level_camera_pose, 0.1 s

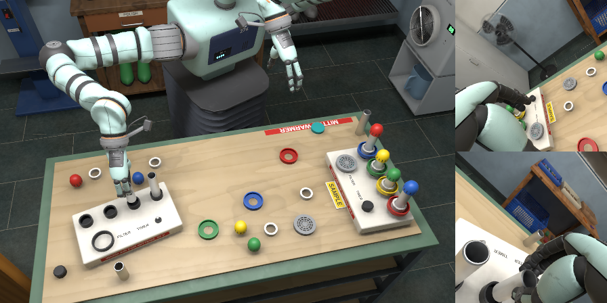R -253 814 528, 0 100 0, 4 0 -100, 16, tips 13 25 104, 20 53 105, 5 54 105. L 136 639 744, 0 100 0, -53 0 85, 81, tips 13 10 103, 18 -89 104, 3 -90 105. Base. Camera 1806, 0 79 62, 100 0 0
R437704382500600500504500400016t500500500i500500500m500500500 L534660436500600500447500585081t500500500i500500500m500500500 B500500500

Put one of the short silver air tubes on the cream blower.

R437706382499600500504500400001t502525490i498487496m499488495
